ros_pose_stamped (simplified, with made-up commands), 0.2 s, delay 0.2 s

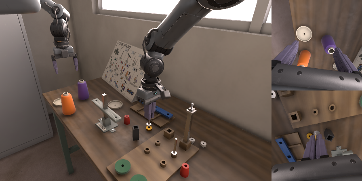R 385 -168 122, 0 0 -100, -100 -5 0, 7. L 244 361 184, 0 0 -100, 99 -13 0, 94. Base. Camera -9 -592 528, 54 70 -46, 80 -61 1
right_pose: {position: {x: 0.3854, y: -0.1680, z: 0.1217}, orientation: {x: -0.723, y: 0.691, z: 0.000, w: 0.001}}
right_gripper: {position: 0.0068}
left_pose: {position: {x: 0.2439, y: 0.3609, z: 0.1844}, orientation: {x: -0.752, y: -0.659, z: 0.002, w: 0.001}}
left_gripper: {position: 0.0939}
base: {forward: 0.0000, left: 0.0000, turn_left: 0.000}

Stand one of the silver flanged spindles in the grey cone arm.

right_pose: {position: {x: 0.3731, y: -0.0749, z: 0.1486}, orientation: {x: -0.723, y: 0.691, z: 0.000, w: 0.001}}
right_gripper: {position: 0.0000}
left_pose: {position: {x: 0.2436, y: 0.3603, z: 0.1845}, orientation: {x: -0.752, y: -0.659, z: 0.002, w: 0.000}}
